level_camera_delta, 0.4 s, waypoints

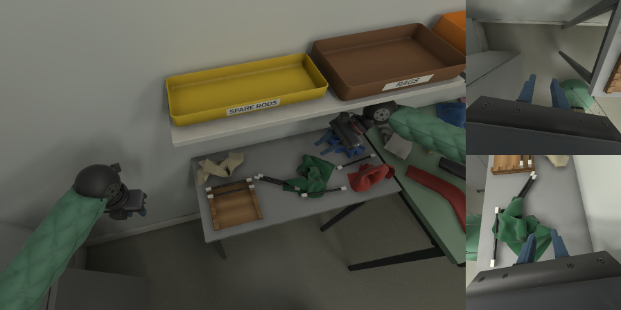R 301 664 434, -63 76 -13, -34 -11 94, 30. L -309 645 199, 0 100 0, 100 0 4, 31. Base. Camera 748, -2 85 52, 100 3 0

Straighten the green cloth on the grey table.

R501501493501500495497 L500500499 B500500500
